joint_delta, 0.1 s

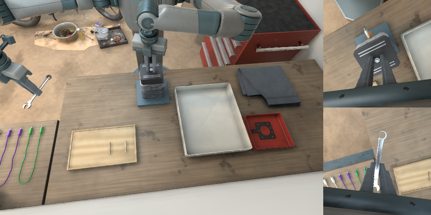R joints 106 68 -88 94 -83 106 -128, 558 -511 227, 0 0 -100, 42 91 0, 13. L joints 103 15 -82 110 -75 96 -103, 479 -20 218, 0 0 -100, 33 94 0, 18. Torso joints 670. Base. Camera 973 -44 813, -43 7 -90, 12 99 2

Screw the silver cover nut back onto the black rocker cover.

R499500500500500499500487 L530502461499517462845509 T501 B500500500
